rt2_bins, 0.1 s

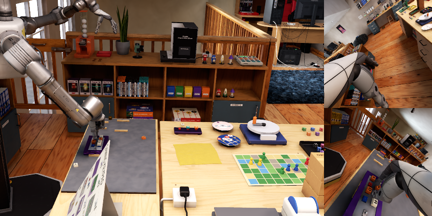R 400 -496 72, 2 5 -100, 39 92 6, 7, tips 16 34 134, 17 67 136, 7 48 68, -11 46 61. L 618 213 439, 0 0 -100, -100 0 0, 104, tips 9 10 133, 25 -112 135, 6 -113 135, -11 -113 131. Base. Camera 142 -1939 804, 35 86 -37, 93 -37 4

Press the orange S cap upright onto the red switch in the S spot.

0 144 128 131 128 128 112 212 128 128 128 128 129 128 127 128 131 128 128 128 128 128 128 128 128 128 0 128 128 128 128 128 128 128 128 128 128 128 128 128 128 128
